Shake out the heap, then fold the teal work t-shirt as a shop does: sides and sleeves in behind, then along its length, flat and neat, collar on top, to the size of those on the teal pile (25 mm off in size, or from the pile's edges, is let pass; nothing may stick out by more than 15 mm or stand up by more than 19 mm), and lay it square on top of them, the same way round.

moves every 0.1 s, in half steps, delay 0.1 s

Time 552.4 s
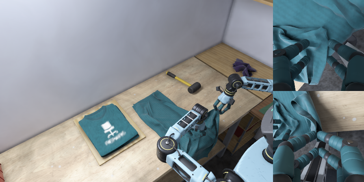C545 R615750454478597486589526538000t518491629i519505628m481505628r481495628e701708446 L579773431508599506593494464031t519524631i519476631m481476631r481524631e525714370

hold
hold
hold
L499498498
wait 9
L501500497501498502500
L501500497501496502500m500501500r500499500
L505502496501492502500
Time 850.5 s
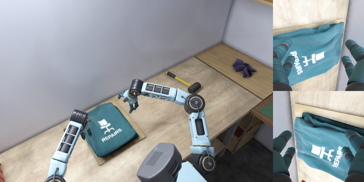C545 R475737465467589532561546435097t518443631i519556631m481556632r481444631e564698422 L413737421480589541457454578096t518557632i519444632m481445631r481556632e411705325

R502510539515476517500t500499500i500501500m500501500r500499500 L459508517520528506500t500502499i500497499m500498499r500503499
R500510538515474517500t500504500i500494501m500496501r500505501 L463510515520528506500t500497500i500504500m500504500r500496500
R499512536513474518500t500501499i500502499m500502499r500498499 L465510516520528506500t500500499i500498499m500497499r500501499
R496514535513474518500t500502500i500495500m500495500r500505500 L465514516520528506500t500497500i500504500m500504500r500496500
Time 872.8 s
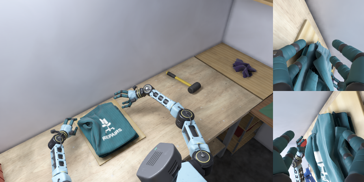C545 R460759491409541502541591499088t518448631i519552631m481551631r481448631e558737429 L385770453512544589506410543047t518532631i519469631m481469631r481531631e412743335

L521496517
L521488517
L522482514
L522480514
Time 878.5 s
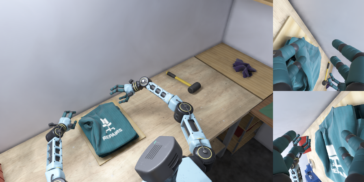C545 R455743486411546499546589500081t518452631i519549631m481548631r481451631e551721426 L386753452511544589506410544048t518532632i519468631m481467631r481532631e406728329

L494500492 B501547500
B501537500
R512500503 B500520500
hold
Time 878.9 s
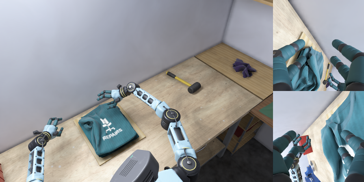C545 R436743474412547499547588501081t518452631i519549631m481548631r481451631e535721416 L367753440511543589505410543048t518532632i519468631m481467631r481532631e390728319

hold
hold
hold
hold
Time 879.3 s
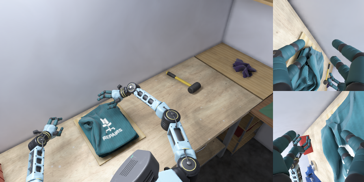C545 R437743475411546499546589500081t518452631i519549631m481548631r481451631e535721416 L369753441511544589506410544048t518532632i519468631m481467631r481532631e389728319

hold
hold
hold
R502498495502500499500 L505498497
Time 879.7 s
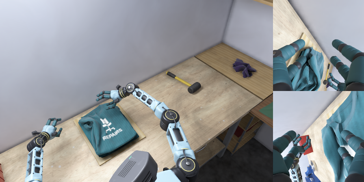C545 R436743474412547499547588501081t518452631i519549631m481548631r481451631e534721416 L367753440511544589505410544048t518532632i519468631m481467631r481532631e389728318

R497500493505498496500i500499500m500499500 L505498497t500501499
R492500488510496493500t500504500i500494500m500493500r500506500 L509500496500502500500
R488500483515494489500t500501500i500498500m500499500r500502500 L514500496500504500500i500499500m500499500r500501500
R485500481519492485500t500504500i500494500m500494500r500506500 L518500496500506500500
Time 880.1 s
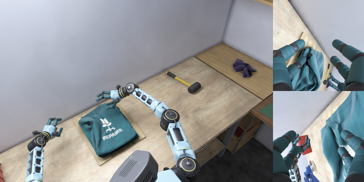C545 R436743474412548499548588503079t518452631i519548631m481547631r481452631e534721416 L368753440511544589506410544049t518533631i519468631m481467631r481532631e389728318

R479500479522490481500t500500499i500499500m500501500r500500499 L521500497500506500500t500501500i500498500
R478500477526488479500t500500499i500501500 L521500497500506500500
R476502476526488479500t501500500i500501500m500501500r500499500 L522500496500506500500m500499500r500501500
R478502475526490479500t500501500 L522500496500508500500
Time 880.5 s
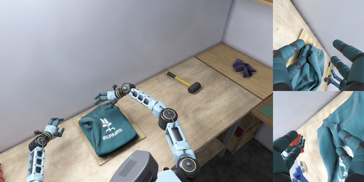C545 R432744471418557501556581516074t518454631i519544631m481545631r481455631e531718415 L371754440514544589507410544051t518534631i519467631m481467631r481533631e389728318

R478502475526490479500i500499500r500501501 L522500496500508500500t500501500i500499500m500498500r500502500
R478502475527490481500r500501500 L523500498500508500500
R478500477527488481500t500502500m500499500 L523500498500508500500i500499500
R476500476526488479500t500505500i500494500m500493500r500506500 L523502498
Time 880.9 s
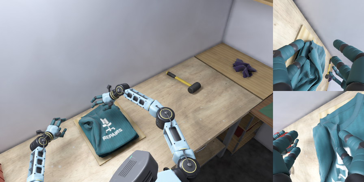C545 R428745468425566505564571531073t519455631i519545631m481545631r481455631e527714414 L374754440518544588509410543052t518534631i519466631m481466631r481534631e389729318

R478502477528490479500t500502501i500498500m500498500r500502500 L522502496500506500500t500501500i500499500m500499500r500501500
R476502476528490479500t500504500i500495500m500495500r500506500 L522502496500506500500
R478502475528490479500t500500501i500500499m500501500r500501500 L522500496500508500500t500502500i500498500m500499500r500501500
R478502475526488479500t500499500i500500499 L523500498500508500500
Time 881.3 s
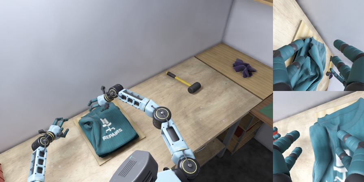C545 R424745464433573511569557545067t519458631i519542631m481541631r481458631e523711412 L378755440521544587510410543053t518535631i519465631m481465631r481535631e389729318

R478502475526488479500t500499500i500501500m500500499 L523500498502508499500m500499500r500502500
R478502475526488479500t500501500m500499500 L523500498502506499500
R478502477526490479500t500500499i500498501m500499500r500501500 L523500498500506500500m500499500
R479500479525490482500t500504500i500492500m500494500r500507500 L521500497500506500500
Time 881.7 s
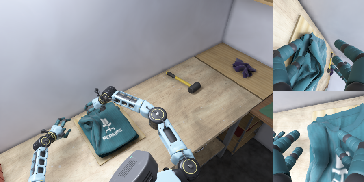C545 R420746461441579518571541557067t519458631i519542631m481541631r481459631e517708410 L381755440525544586512410542056t518536631i519464631m481464631r481536631e389730318

R485502481521492484500t500501500i500499500m500499500r500501500 L519500498500506500500
R489500485515494489500 L516500497
R495500489510496493500m500502500r500497500
R498500492 L507498497500502500500
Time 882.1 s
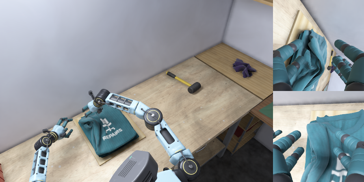C545 R416747458448582525572526565062t519460631i519538631m481539631r481462631e512706407 L384755440528544586513410542056t518536631i519464631m481464631r481537631e389731318

hold
R503500497502500499500 L504498498
hold
hold
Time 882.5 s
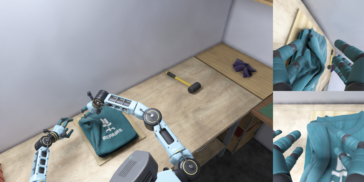C545 R416747458449582526571523566064t519460631i519540631m481540631r481460631e512706406 L385755440528544585513410542056t518536631i519464631m481464631r481537631e389731318

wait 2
R505498497 L504498498
hold
L504498500
hold
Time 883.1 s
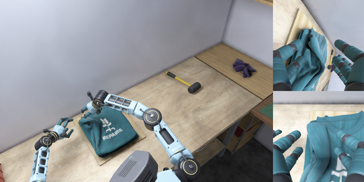C545 R416747458449582527571523566064t519460631i519540631m481540631r481460631e512706406 L385755440528544585513410542056t518536631i519464631m481464631r481537631e389731318

hold
hold
R503502497t500499500i500501500m500501500
R501506497t500497500i500503500m500503500r500497500
R497514497
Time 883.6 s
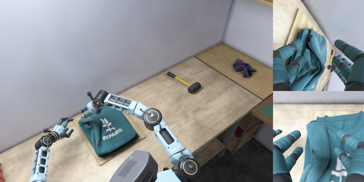C545 R416747458449582527571523566064t519460631i519540631m481540631r481460631e512706406 L385755440528544585513410542056t518536631i519464631m481464631r481537631e390731318

R493522499t500496500i500504500m500505500r500495500
R491528500
R491530500t500496500i500504500m500504500r500496500
R495530498
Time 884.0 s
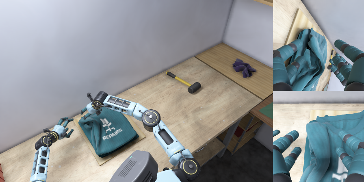C545 R414750458449582527571523566071t519456631i519543631m481544631r481456631e510708406 L385755440528544585513410542056t518536631i519464631m481464631r481537631e390731318

R499530498
R501530497
R503530497
R504530498
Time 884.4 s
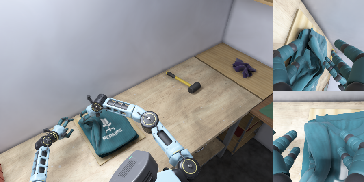C545 R413755458449582527572523566076t519453631i519546631m481546631r481454631e508711405 L385755440528544585513410542056t518536631i519464631m481464631r481537631e390731318

R505530497
R505524497
R505518496
hold
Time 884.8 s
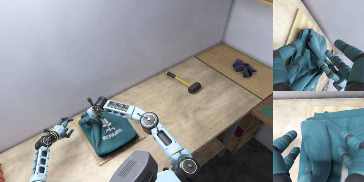C545 R413761458449582527571523566076t519453631i519546631m481546631r481454631e509713406 L385755440528544585513410542056t518536631i519464631m481464631r481537631e390731318

hold
R504500498
hold
hold
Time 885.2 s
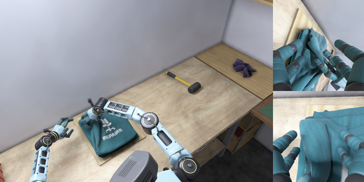C545 R413762458449582527571523566076t519453631i519546631m481546631r481454631e509713406 L385755440528544585513410542056t518536631i519464631m481464631r481537631e390731318

hold
Rt500502500i500496500m500496500r500503500
Rt500506500i500491500m500490500r500509500
Rt500502500i500496500m500496500r500504500
Rt500509500i500488500m500487500r500512500
Rt500502500i500497500m500497500r500502500
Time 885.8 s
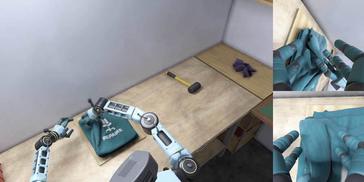C545 R413762458449582527571523566067t519457631i519541631m481540631r481459631e509713406 L385755440528544585513410542056t518536631i519464631m481464631r481537631e390731318

Rt500506499i500491499m500491499r500508499
Rt500502500i500498500m500498500r500502500
Ri500502500m500502500r500499500
Rt500502500i500497500m500498500r500503500
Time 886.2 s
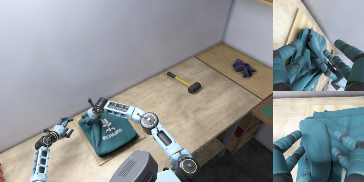C545 R413762458449582527571523566055t519463631i519534631m481534631r481465631e509713406 L385755440528544585513410542056t518536631i519464631m481464631r481537631e390731318

R505498497t500506500i500491499m500491499r500509499
Rt500505500i500496500m500496500r500505500
Rt500505500
Rt500506499i500492499m500492499r500508499
R504498498t500501500i500501500m500501500r500499500
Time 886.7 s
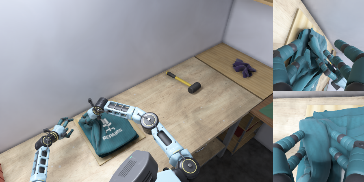C545 R413762458449582527571523566046t519468631i519530631m481529631r481470631e509713406 L385755440528544585513410542056t518536631i519464631m481464631r481537631e390731318

Rt500502500i500497500m500497500r500503500
Rt500506499i500491498m500492498r500509498
Rt500502500i500497500m500497500r500503500
Rt500506499i500490498m500491498r500510498
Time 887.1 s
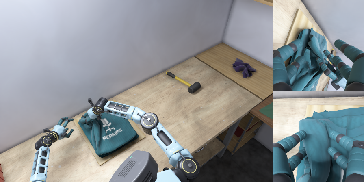C545 R413762458449582527571523566037t519472631i519526631m481525630r481474631e509713406 L385755440528544585513410542056t518536631i519464631m481464631r481537631e390731318

Rt500501500i500499500m500499500r500502500
Rt500507499i500490498m500490498r500511498
Rt500500501i500504502m500504502r500496502
Rt500503501i500502502m500501502r500498502
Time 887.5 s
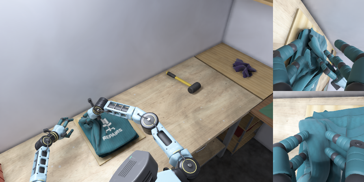C545 R413762458449582527571523566026t519477630i519519629m481519629r481481630e509713406 L385755440528544585513410542056t518536631i519464631m481464631r481537631e390731318

R505496497t500501500i500498500m500499500r500502500
Rt500504500i500497500m500497500r500502500
Ri500495499m500495499r500505499
R504498498498500501500t500510497i500486495m500485495r500515495
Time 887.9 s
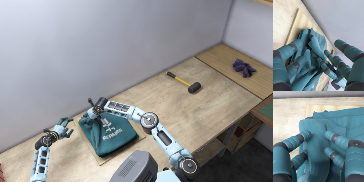C545 R414762458449582527571523566022t519480630i519518630m481518630r481482631e509713406 L385755440528544585513410542056t518536631i519464631m481464631r481537631e390731318

Rt500502499i500497499m500497499r500504499
Rt500508498i500489496m500489496r500512496
Rt500497502i500507503m500507503r500492503
Rm500508503r500491503
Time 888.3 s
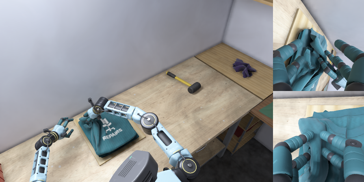C545 R414762459449582526571524566008t519486629i519510628m481511628r481490629e508714406 L385755440528544585513410542056t518536631i519464631m481464631r481537631e390731318

Rt500498501i500503502m500502501r500499501
Rt500506498i500490497m500489497r500512496
Rt500513495i500480491m500479491r500522490
Rt500501500i500499500m500498500r500502500
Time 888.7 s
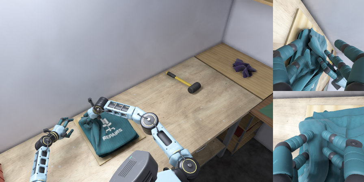C545 R414762459449582526571524566010t519486630i519512630m481513630r481488630e508714406 L385755440528544585513410542056t518536631i519464631m481464631r481537631e390731318

Rt500504499i500494498m500490496r500510496
R505498497t500511495i500484492m500478489r500521489
Rt500519490i500475483m500470481r500530481
Ri500476484m500469481
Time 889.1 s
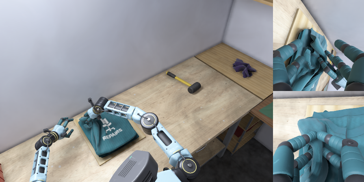C545 R414762459449582526571524566000t519492628i519503627m481510629r481492629e509714406 L385755440528544585513410542056t518536631i519464631m481464631r481537631e390731318

hold
hold
Rm500470480r500530480
hold
Rt500517491
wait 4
R503498497502500499500
hold
hold
